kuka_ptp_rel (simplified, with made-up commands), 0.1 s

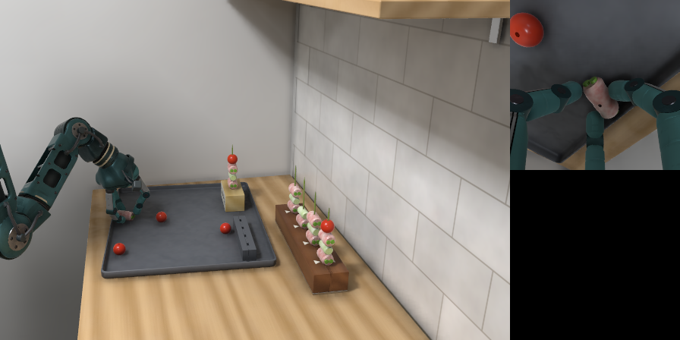R joints -54 2 127 -31 -89 -131, 339 267 28, 13 21 -97, -99 4 -12, 29, tips 0 -23 152, 21 12 152, -18 11 151. Torso joints 674. Base. Camera 355 -980 587, 22 91 -35, 97 -24 1

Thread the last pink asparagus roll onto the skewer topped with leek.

PTP_REL {A1 0.40, A2 1.69, A3 0.95, A4 -0.02, A5 -2.55, A6 -1.35}
GRIP(14.6)
